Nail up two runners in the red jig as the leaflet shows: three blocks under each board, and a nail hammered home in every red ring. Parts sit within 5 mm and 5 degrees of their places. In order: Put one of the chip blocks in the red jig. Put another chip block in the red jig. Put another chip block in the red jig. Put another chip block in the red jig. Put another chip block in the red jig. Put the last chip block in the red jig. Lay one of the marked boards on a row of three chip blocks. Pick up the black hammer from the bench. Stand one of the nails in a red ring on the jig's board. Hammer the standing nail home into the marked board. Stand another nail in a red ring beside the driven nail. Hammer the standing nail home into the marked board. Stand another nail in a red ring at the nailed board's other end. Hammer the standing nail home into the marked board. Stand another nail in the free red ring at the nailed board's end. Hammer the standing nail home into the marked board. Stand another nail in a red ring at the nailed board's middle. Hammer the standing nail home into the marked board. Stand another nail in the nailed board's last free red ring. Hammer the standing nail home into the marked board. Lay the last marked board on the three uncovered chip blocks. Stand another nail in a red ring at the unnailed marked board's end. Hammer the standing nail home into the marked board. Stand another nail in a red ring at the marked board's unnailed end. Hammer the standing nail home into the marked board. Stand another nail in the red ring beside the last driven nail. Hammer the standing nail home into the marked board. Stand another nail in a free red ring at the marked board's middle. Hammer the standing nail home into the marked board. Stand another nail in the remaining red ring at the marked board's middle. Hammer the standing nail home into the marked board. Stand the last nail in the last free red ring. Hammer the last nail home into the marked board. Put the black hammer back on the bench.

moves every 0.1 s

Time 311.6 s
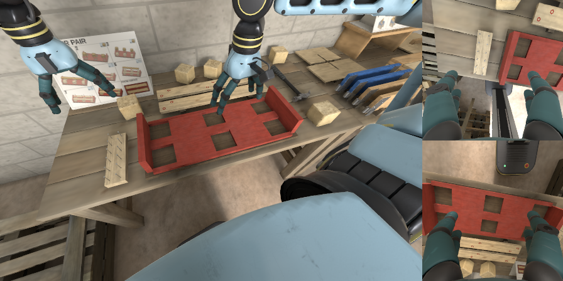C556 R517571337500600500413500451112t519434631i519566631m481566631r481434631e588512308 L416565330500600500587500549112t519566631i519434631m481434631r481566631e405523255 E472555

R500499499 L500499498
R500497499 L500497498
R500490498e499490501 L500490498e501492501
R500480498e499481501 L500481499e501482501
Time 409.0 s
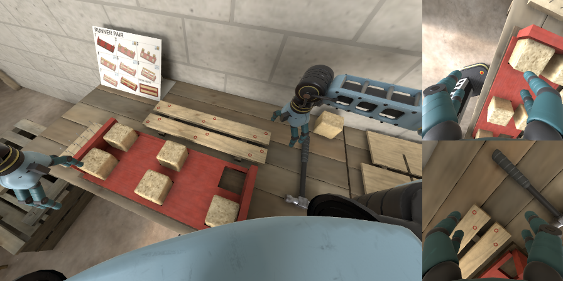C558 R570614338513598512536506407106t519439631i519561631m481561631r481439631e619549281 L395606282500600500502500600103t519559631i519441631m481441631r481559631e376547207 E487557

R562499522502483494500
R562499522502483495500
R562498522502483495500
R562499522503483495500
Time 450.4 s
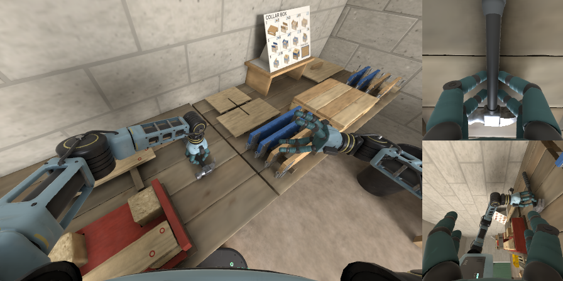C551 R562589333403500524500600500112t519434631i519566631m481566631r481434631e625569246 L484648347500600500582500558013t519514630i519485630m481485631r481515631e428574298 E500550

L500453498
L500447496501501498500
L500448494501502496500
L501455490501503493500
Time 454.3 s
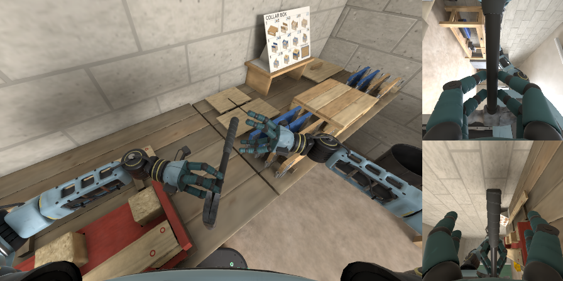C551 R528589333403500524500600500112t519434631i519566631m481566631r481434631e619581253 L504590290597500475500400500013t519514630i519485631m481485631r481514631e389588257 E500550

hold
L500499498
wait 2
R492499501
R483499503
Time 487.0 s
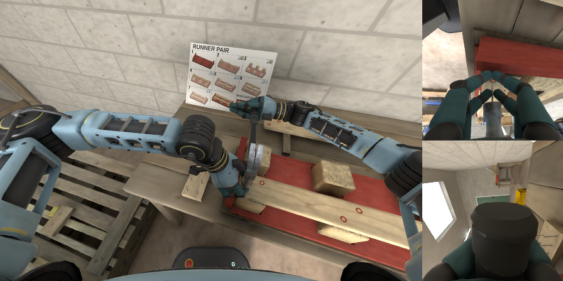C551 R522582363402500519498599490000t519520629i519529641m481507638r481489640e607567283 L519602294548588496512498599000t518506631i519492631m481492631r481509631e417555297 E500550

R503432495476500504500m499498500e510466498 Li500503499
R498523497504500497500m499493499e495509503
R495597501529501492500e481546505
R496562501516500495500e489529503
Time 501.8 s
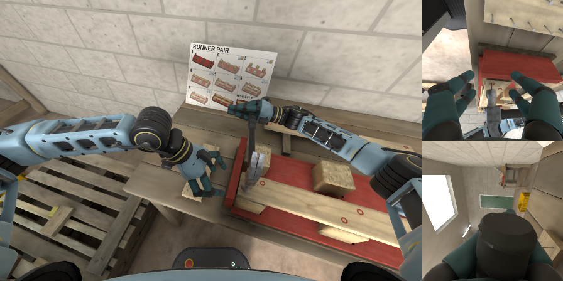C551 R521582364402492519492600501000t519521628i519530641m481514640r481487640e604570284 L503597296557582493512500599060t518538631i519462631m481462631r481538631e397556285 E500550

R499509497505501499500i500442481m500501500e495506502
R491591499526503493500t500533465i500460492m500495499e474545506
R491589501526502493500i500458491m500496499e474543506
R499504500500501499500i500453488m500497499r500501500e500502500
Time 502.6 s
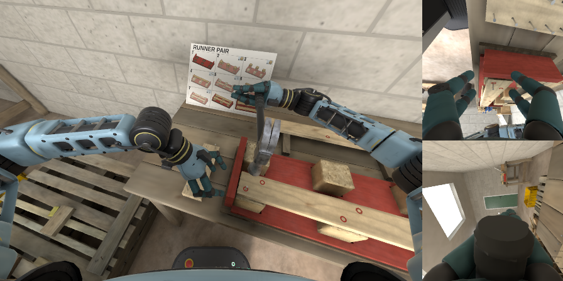C551 R522573365402492520491599494000t519522628i519531641m481513640r481487640e607567285 L503597297557582494512499599060t518538631i519462631m481462631r481538631e397557287 E500550

R491589502526502494500i500459492m500497500e473543506
R499504500500501499500i500456490e499502502
R508403497469498506500i500452489e525452496
R508406494472498505500i500450488r500501500e524455496
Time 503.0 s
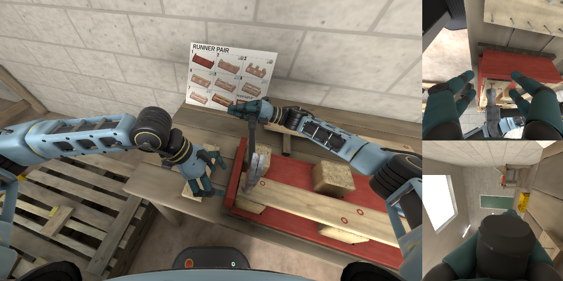C551 R520589364402492519493600507000t519523627i519533641m481511640r481487640e604571284 L503597296557582493512500599060t518538631i519462631m481462631r481538631e397556285 E500550

R499508497505501499500i500448486m500501500e496506501
R491590500526503493500i500466495m500495499e473544508
R491589502526503494500i500462493m500496499e474543506
R499504500500501499500i500460493r500501500e499501502
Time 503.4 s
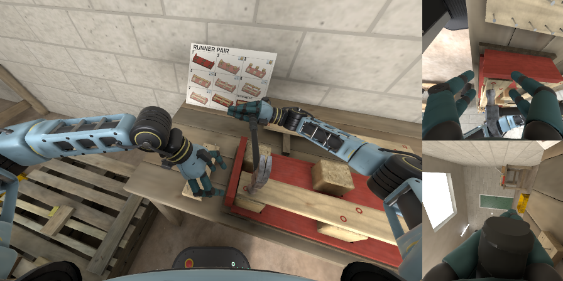C551 R520592365402491519494599513000t519524626i519534641m481512640r481487640e601576285 L503597297557582493512500599060t518538631i519462631m481462631r481538631e397557286 E500550

R508403497469498506500i500454491e525452496
R508407495472499506500i500453491m500499500r500501500e524455496
R498509497505501499500i500450488e495506503
R490591500526503492500i500465495m500492499e474544506
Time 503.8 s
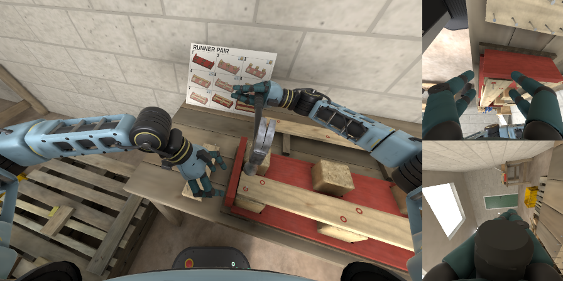C551 R522573365402491520490599495000t519523627i519533641m481513640r481487640e607566285 L503597297557582494512499599060t518538631i519462631m481462631r481538631e397557287 E500550

R491589502526502493500i500460493e473544506
R499529500504501496500i500457492m500499500e494510501
R507472496479500496500i500453491e516474498
R510453495470499496500e521461497
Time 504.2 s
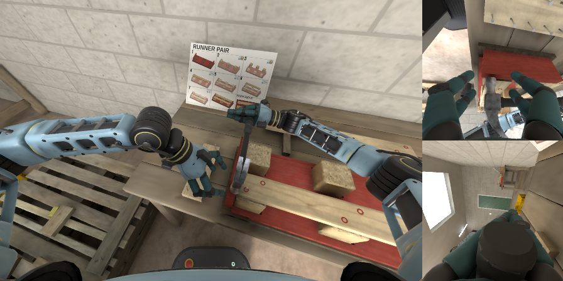C551 R521591364402495520496600507000t519524626i519534641m481511640r481487640e603573284 L503597296557582493512500599060t518538631i519462631m481462631r481538631e397556286 E500550

R508464496478499497500i500448488e513471500
R503483499487499499500i500447487e503486502
Ri500444485m500491498e499496502
Rm500490498e498498503
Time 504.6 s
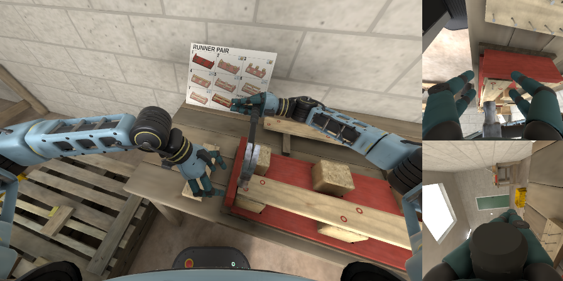C551 R523583364402501519499600491000t519523627i519533641m481518641r481487640e606567284 L503597296557582493512500599060t518538631i519462631m481462631r481538631e397557286 E500550

Ri500441482m500488498
Ri500440481m500489498
Ri500439480m500489498
Rm500491498
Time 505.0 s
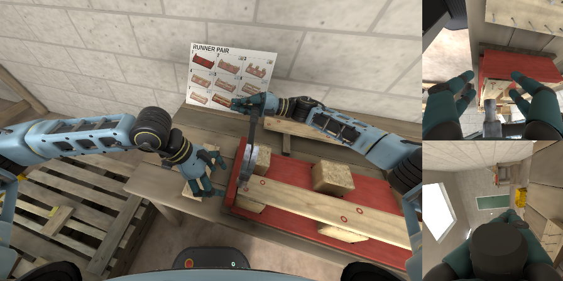C551 R523582364402501519499600491000t519523627i519532641m481515640r481487640e606567284 L503597296557582493512500599060t518538631i519462631m481462631r481538631e397556286 E500550

R500491498494500501500i500439479m500491498
R503453498488500508500m500491498e506483499
R504427498486500513500m500492499e508478498
R497492500506500507500e493510504
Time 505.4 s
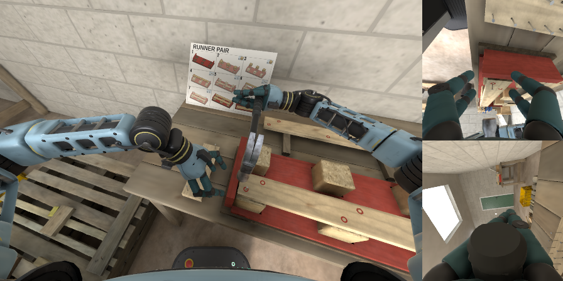C551 R524570364402495520492599486000t519522627i519531641m481514640r481487640e608563283 L503597296557582493512500599060t518538631i519462631m481462631r481538631e397556286 E500550

R489583500530502497500m500490498e472549509
R488609501533503493500m500489497e467556509
R494558500516502497500i500440480e482529504
R504451498483499503500m500498499e514476498
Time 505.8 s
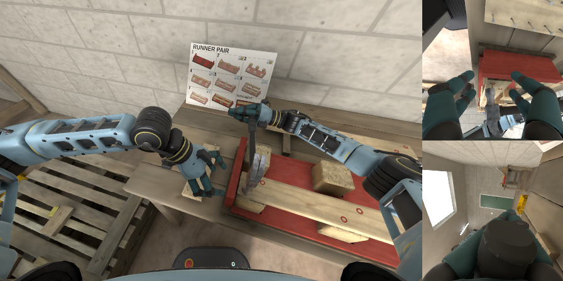C551 R521593365402490519493599514000t519522627i519531641m481503638r481486640e600576285 L503597296557582493512500599060t518538631i519462631m481462631r481538631e397556286 E500550

R511388494463497507500i500439479m500505502r500501500e530445494
R505451496486499502500i500440480m500507502r500502500e513477498
R493558498518502495500i500457490m500499500r500501500e481529505
R489601501529503492500m500499500e470548508
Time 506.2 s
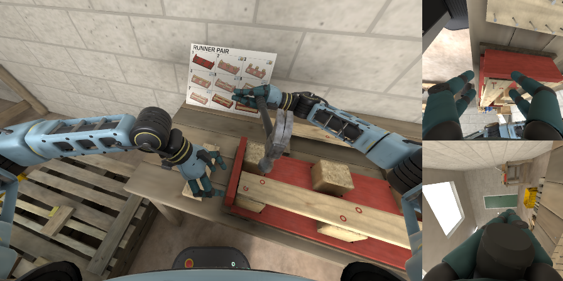C551 R523578366402491519491600499000t519522628i519531641m481511640r481486640e605570286 L503597297557582494512499599060t518538631i519462631m481462631r481538631e397557287 E500550

R494556501516502496500i500455490r500501500e483526505
R504450499483500503500i500450487m500501500r500501500e515475498
R510386495464498507500i500448487e530446494
R504450496486500503500i500445485m500499500e513477499
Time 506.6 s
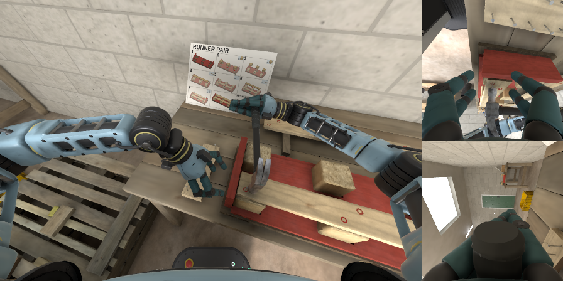C551 R523577365402491518490599498000t519522627i519532641m481520641r481488640e605568284 L503597296557582493512500599060t518538631i519462631m481462631r481538631e397556286 E500550

R492557498517503495500i500445484m500492499e482529505
R489601501529504492500i500441481m500494499e471548507
R494556501516502496500e483527504
R505450499483499503500i500440481e515475497
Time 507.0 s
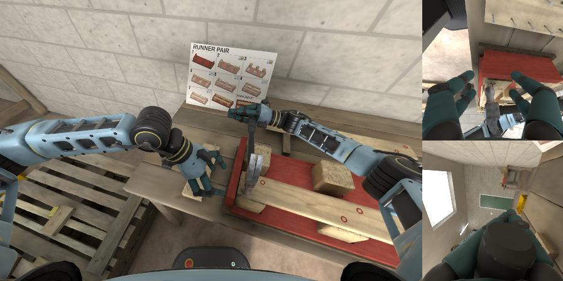C551 R521594365402491519493599514000t519523627i519532641m481512640r481487640e600576285 L503597296557582493512500599060t518538631i519462631m481462631r481538631e397556286 E500550

R511387495464497507500i500440480m500499500r500501500e529444496
R504450496486499503500r500501500e512476499
R493557498518502496500i500457490m500494499e480529506
R489600500528503492500i500460492m500492498e470548509
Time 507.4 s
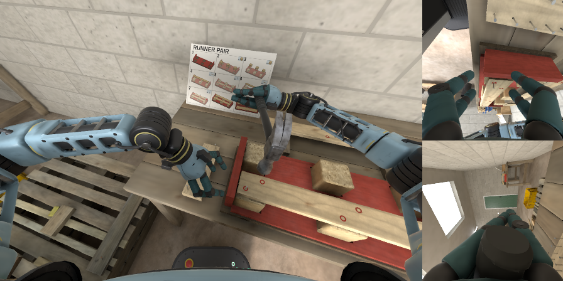C551 R523579366402491519490600500000t519522627i519532641m481513640r481486640e605570286 L503597297557582494512499599060t518538631i519462631m481462631r481538631e397557287 E500550

R494556501516502495500i500457491m500497499r500501500e483527504
R504449499484500503500i500453490r500501500e516475497
R510385496464498507500i500451489e530444495
R504449497486500503500i500447486m500499500e513477499
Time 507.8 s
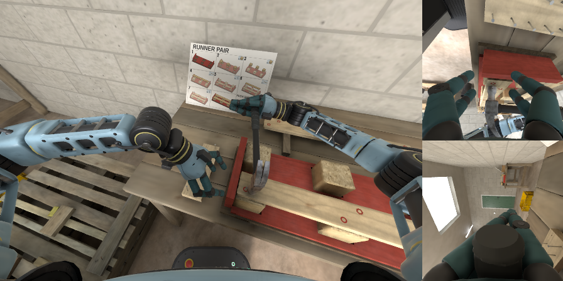C551 R523577365402491518490600498000t519523627i519532641m481517640r481487640e605568284 L503597296557582493512500599060t518538631i519462631m481462631r481538631e397556286 E500550

R493557499517503496500i500447486m500491499e481529505
R489601500528504492500i500443483m500495499e471550507
R494556500516502496500m500499500r500501500e483527503
R505449498483499503500i500439480e515476498
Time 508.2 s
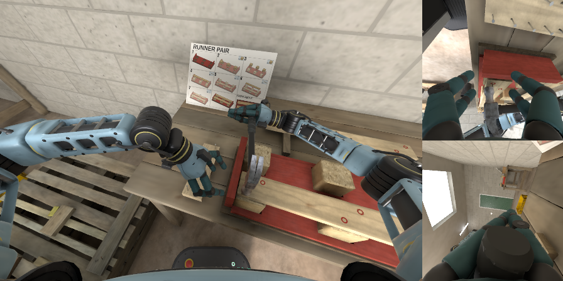C551 R521594365402491519493599514000t519523627i519532641m481509639r481486640e600577285 L503597296557582493512500599060t518538631i519462631m481462631r481538631e397556286 E500550

R511385495464497507500i500440481r500501500e530444495
R505449496486499503500i500439479r500502500e513476499
R493556498518502496500i500456490m500495499r500501500e481528506
R489600500529503492500m500494499e470548508
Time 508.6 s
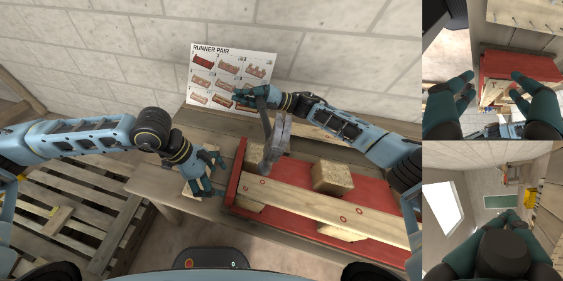C551 R523579366402491519491600500000t519522627i519532641m481512640r481486640e605569286 L503597297557582494512499599060t518538631i519462631m481462631r481538631e397557287 E500550

R494556501516502496500m500498500r500501500e483526504
R504449499483499503500i500450488r500501500e514476499
R510386496463498508500i500447486e530444495
R504449497486500503500i500445485e513477499
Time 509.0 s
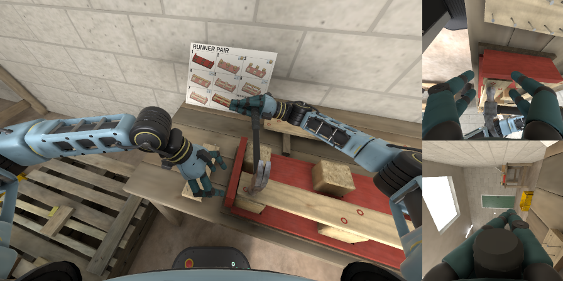C551 R523577365402491518490600499000t519522627i519532641m481519641r481488640e605568285 L503597296557582493512500599060t518538631i519462631m481462631r481538631e397556286 E500550

R493556499517503495500i500444483m500491498e481529506
R489600501529503492500i500441482m500493498e469549508
R494556501516502496500i500439480m500498499r500501500e482527504
R504449498483499503500r500501500e516474497
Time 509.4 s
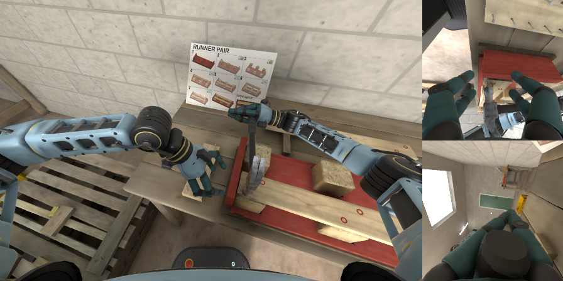C551 R521594366402491519493599515000t519522627i519532641m481509639r481486640e599577286 L503597296557582493512500599060t518538631i519462631m481462631r481538631e397556286 E500550

R511386494464498507500i500439479r500501500e532445493
R505449496486500503500i500439479r500502500e514477498
R493556498518502496500t500533465i500452487m500496500e480529507
R489600501529502492500i500453488m500495500r500501500e468547509
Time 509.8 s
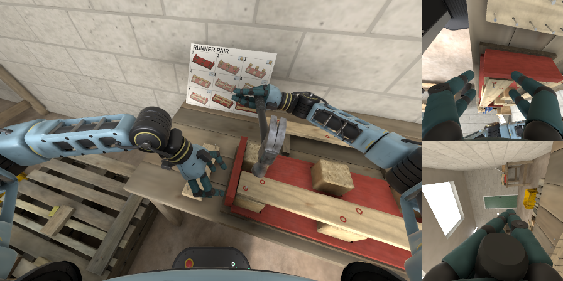C551 R523579366402491520491600501000t519522628i519531641m481512640r481486640e605570286 L503596297557582494512499599060t518538631i519462631m481462631r481538631e397557287 E500550

R494556501516501496500i500450487m500498500r500501500e481527505
R505448499484499504500i500447486r500501500e515475498
R511385496464498508500i500446485e531445494
R505449497485500503500i500442483m500498499e514476499
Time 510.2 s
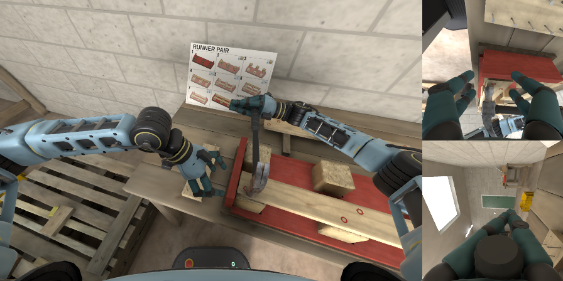C551 R523577366402490519490599499000t519522628i519531641m481519641r481488640e605569285 L503597296557582493512500599060t518538631i519462631m481462631r481538631e397556286 E500550

R492556499516503495500i500443482m500491499e481528506
R489600501528503492500i500440480m500493499e470548507
R493563500517502494500i500439479m500498500r500501500e481529505
R503496499490500496500e506489501
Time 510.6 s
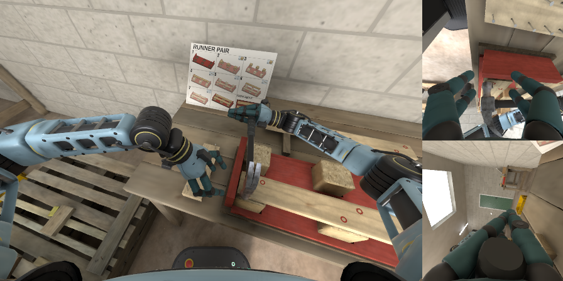C551 R521595366402491519494599515000t519522627i519531641m481510640r481487640e599577286 L503597297557582493512500599060t518538631i519462631m481462631r481538631e397556286 E500550

R508460496471499495500m500501500e521464497
R508459496472500495500i500440480m500502500e519465498
Rm500499500e509480500
R501491499
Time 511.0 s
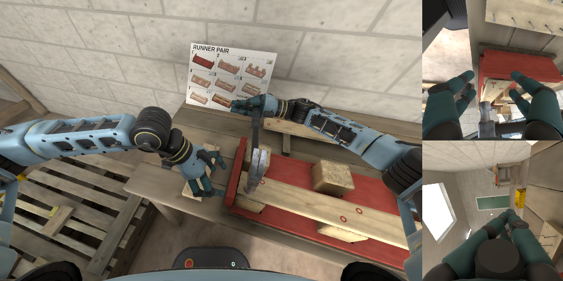C551 R523584366402501520499600491000t519522628i519531641m481518641r481487640e605567285 L503597297557582493512499599060t518538631i519462631m481462631r481538631e397556286 E500550

Rm500493499
Ri500439478m500491499
Ri500441480m500489498 Lt500495500i500505500m500505500r500495500
Ri500439478m500489498 L500497500502502499500
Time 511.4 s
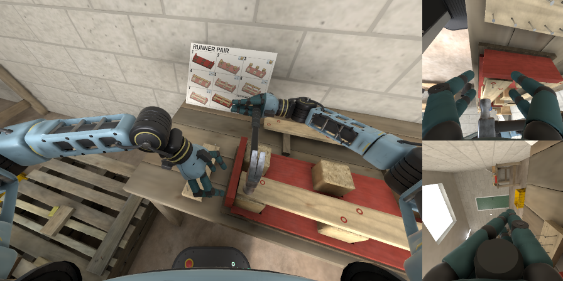C551 R523584366402501520500600491000t519522628i519531641m481518641r481487640e606567285 L503597296557582493512500599058t518537631i519463631m481463631r481537631e397556286 E500550

Rm500488498 L502495502504505499500t500497500
Ri500441480m500486497 L504492504507510499500t500490498i500516497m500516497r500484497
Rm500486497 L506490506509515498500t500499500i500501500m500501500r500499500
Rm500488497 L507488507511518498500
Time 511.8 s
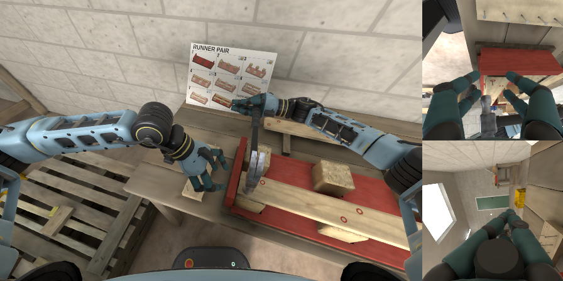C551 R523584366402501520500600492000t519522628i519531641m481513640r481487640e606567285 L505594298557582493522493597039t518529630i519473630m481473630r481527630e398556287 E500550

Rm500489497 L507487508512518498500
L508487508513518498500
Rm500492498 L508487508512518497500t500501500
L508486508512519497500r500501500
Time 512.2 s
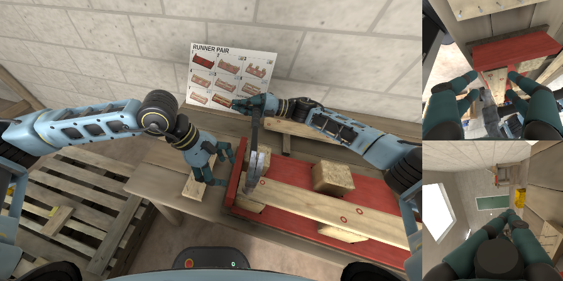C551 R523584366402501520500600492000t519522628i519531641m481509639r481487640e606567285 L507590301557582492543478588049t518532631i519467631m481468631r481532631e402555290 E500550

Rm500494499 L507486508512519497500
L507487508513518497500
L507487508513518498500
L508487507513518498500
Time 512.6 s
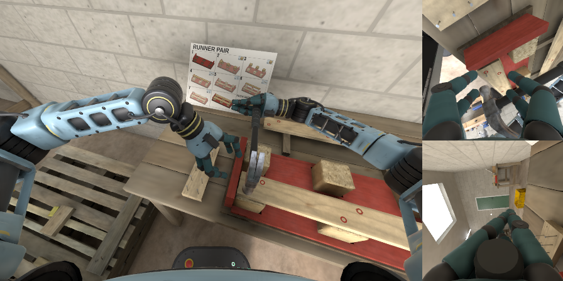C551 R523584366402501520500600492000t519522628i519531641m481511639r481487640e606567285 L510585305558581491561465571049t518533631i519467631m481468631r481533631e405554292 E500550

L508486508512518498500
L508486508512518497500
L507486508512518497500
L507487507513519497500
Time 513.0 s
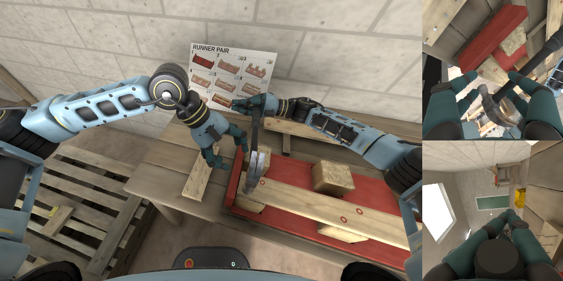C551 R523584365402501520499600492000t519522628i519531641m481512639r481487640e606567285 L513581308557581490574454550049t518533631i519467631m481467631r481533631e409553295 E500550

L507487508513518497500
L507487508513518498500
L507487508512518498500
L507486508512519498500
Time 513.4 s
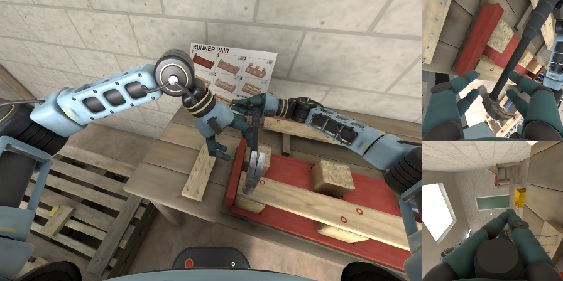C551 R523584365402501520499600492000t519522628i519531641m481512639r481487640e606567285 L516576311557582489581447524049t518533631i519467631m481467631r481533631e413552297 E500550

L507486508512519497500
L507486508513518497500
R499497500m500491499 L508488507512517497500
R498492507497499499500 L512496505511515498500
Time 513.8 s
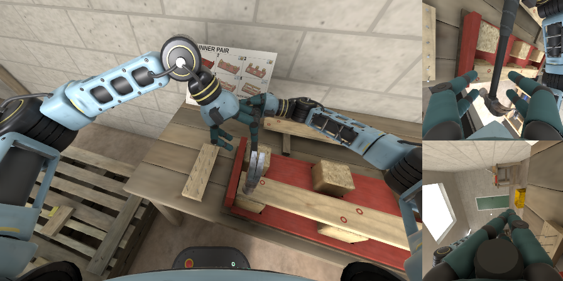C551 R523584366402501520499600492000t519522628i519531641m481512640r481487640e605567285 L519572314557582489582443498049t518533631i519467631m481467631r481533631e418551299 E500550

R497487513498498498500m500488498 L515505502509513498500
R497488512498498498500m500488497 L511508501
R498493506m500489498 L505505500
R499495501m500489498
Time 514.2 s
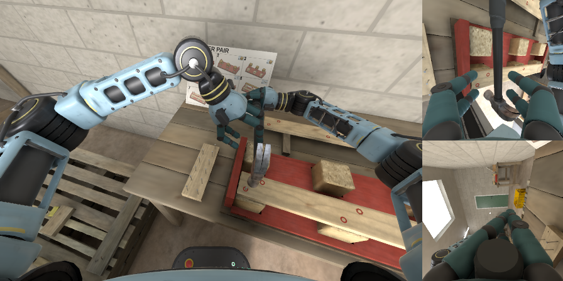C551 R523581370402502518501600495000t519522628i519531641m481513640r481487640e602566288 L523574316556582488580442484049t518533631i519467631m481467631r481533631e422551300 E500550

Re499496502
R499497498m500488497
hold
L500500499t500495500i500505500m500505500r500495500
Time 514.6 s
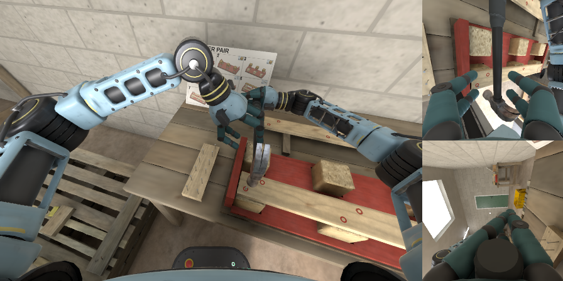C551 R523581370402502518501600495000t519522628i519531641m481511640r481487640e602566288 L523574316557582488580442484049t518533631i519467631m481467631r481533631e422552300 E500550

Rm500487497 L502502498
R499498498494501499500 L507505496499499500500t500495500i500505500m500505500r500495500
L514511495498498500500t500499500i500502500m500501500r500499500
Rm500489497 L518515494498498501500t500493498i500512497m500511497r500488497
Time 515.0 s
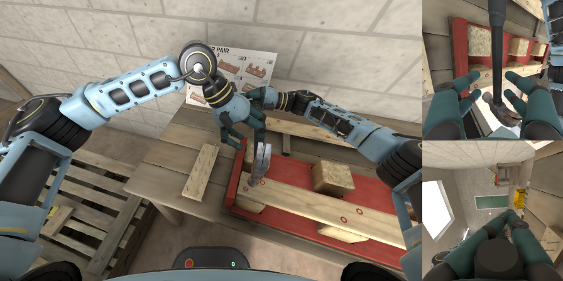C551 R523581370402502519501600495000t519522628i519531641m481511640r481487640e603566288 L525575315557582488580442485040t518528631i519472631m481472631r481528631e424552300 E500550

L514512495499498500500t500497500i500503500m500503500r500497500
Lt500492498i500512497m500512497r500488497
Rm500489497 Lt500501501i500497501m500498501r500502501
L499499498500500500500t500497501i500503501m500503501r500497501
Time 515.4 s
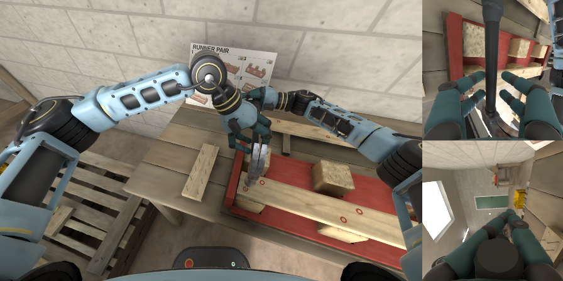C551 R523581370402502519501600495000t519522628i519531641m481508639r481487640e602566288 L529579314557582488581442487025t518522630i519480630m481480630r481520630e426553301 E500550

Lt500498501i500502501m500496501r500498501
Lt500496501
Lt500496500i500505500m500498500r500496500
Rm500491498 Lt500495500i500500501r500496500
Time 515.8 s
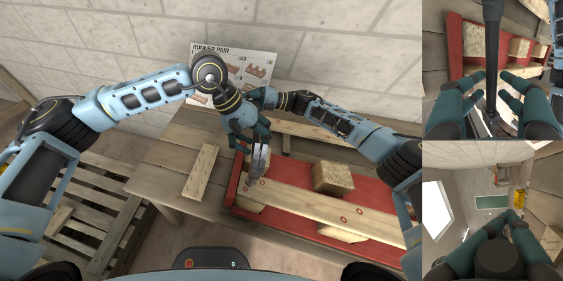C551 R523581370402502519501600495000t519522628i519531641m481508639r481487640e602566288 L529579314556582488581442487022t518519631i519481631m481477631r481518631e427553301 E500550

Lt500495500i500499500r500496500
Rm500492498 Lt500495500r500496500
Lt500495500r500496500
Lt500501500r500496501
